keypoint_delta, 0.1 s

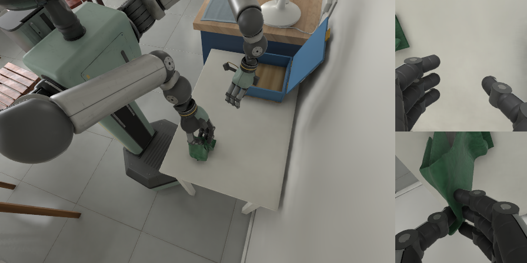R -42 646 293, 23 96 -19, 67 -2 74, 2, tips 0 -14 145, 23 1 146, 0 6 148, -23 2 146. L 102 703 495, -17 96 -20, 62 26 74, 49, tips 0 34 145, 23 -33 147, 0 -33 147, -23 -33 147. Base. Camera 829, -9 89 44, 100 10 0

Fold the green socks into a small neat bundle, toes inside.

R481459488514495491508495485t500510496i500497499m500491496r500498499 L500500500503501504497499497t500500500i500500500m500500500r500500500 B500500500
